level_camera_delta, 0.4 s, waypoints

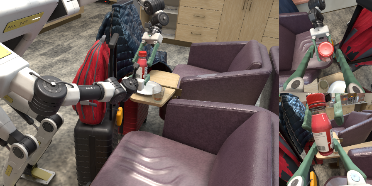R 49 595 1215, 31 18 93, 95 -5 -30, 50. L 47 516 1220, -33 68 -65, -77 21 61, 77. Camera 1361, 3 49 87, 100 -6 0

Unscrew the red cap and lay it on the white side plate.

R500499500500500500491 L499464505544517458500
